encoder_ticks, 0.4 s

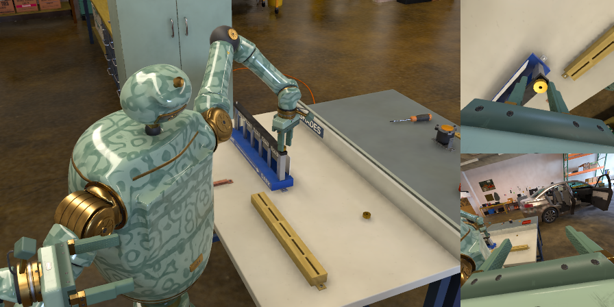R joints -3 48 74 132 -76 99 -47, 254 -352 477, 59 81 -7, 81 -58 3, 110. L joints 35 135 -81 112 -73 53 -54, 116 617 182, -1 0 -100, -14 -99 0, 40. Torso joints 389. Base. Camera 717 -743 1025, -45 73 -51, 86 51 -2
2019,2594,2892,3545,1179,3174,1510,110,2451,3580,1131,3322,1216,2654,1429,40,389,0,0,2048

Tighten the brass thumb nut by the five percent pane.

2019,2594,2893,3544,1179,3175,1510,110,2379,3592,1142,3323,1299,2586,2022,39,389,0,0,2048
